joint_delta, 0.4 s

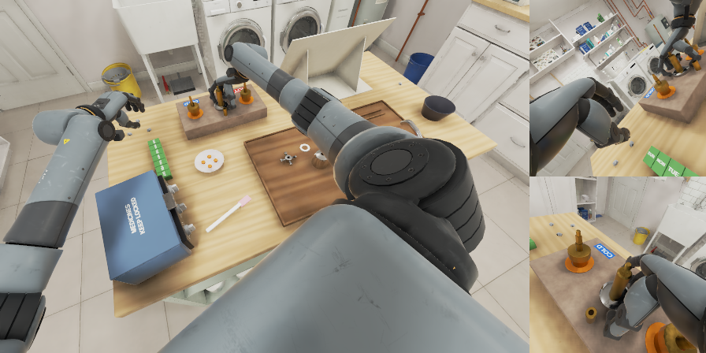R joints 49 41 -23 44 75 -60 -8, 730 -363 55, -9 35 -93, 99 12 -5, 35, tips 17 11 112, 27 81 113, 6 45 70, -13 40 63. L joints 52 16 -41 70 47 -34 -1, 745 -79 148, 33 -33 -89, -62 63 -47, 32, tips 17 -23 124, 26 -71 125, 6 -71 124, -15 -71 121. Torso joints 727. Base. Head -40 57. Camera 104 -46 589, 42 -36 -83, -65 -76 0

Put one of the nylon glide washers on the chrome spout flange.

R494537503575497465555499t500499500i500500500m500499505r500500503 L499501500502499499501501t500500500i500500500m500501500r500500500 B500500500
